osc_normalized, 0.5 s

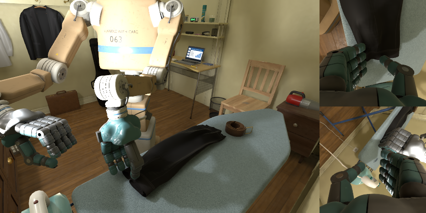R 653 -87 984, 12 81 -57, -23 59 78, 45, tips 0 -37 180, 43 33 183, 14 33 183, -14 33 183, -43 33 183. L 624 135 925, 15 16 -98, 70 69 21, 41, tips 0 35 180, 43 -32 184, 14 -32 184, -14 -32 184, -43 -32 184. Camera 1027 275 1359, -89 -9 -45, -11 99 1

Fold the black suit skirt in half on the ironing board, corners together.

[-0.004, 0.000, 0.003, 0.000, 0.000, 0.000, 0.44, 0.000, 0.000, 0.000, 0.000, 0.000, 0.000, 0.000, 0.000, 0.000, 0.000, 0.000, 0.000, 0.000, 0.000, 0.000, 0.000, 0.003, -0.096, 0.000, 0.000, 0.000, 0.47, 0.000, 0.000, 0.000, 0.000, 0.000, 0.000, 0.000, -0.007, 0.001, 0.000, -0.007, 0.001, 0.000, 0.000, 0.000]
